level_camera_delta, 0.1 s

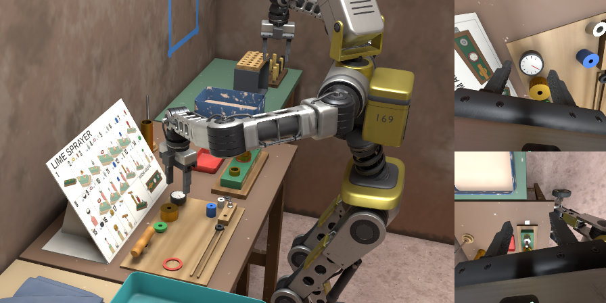R 191 729 2062, 0 100 0, 100 0 -7, 64. L -107 948 1569, 0 100 0, 70 0 -72, 62. Base. Camera 1021, 2 47 88, 100 -4 0

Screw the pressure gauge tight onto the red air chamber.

L501520498500500500500 B500500500
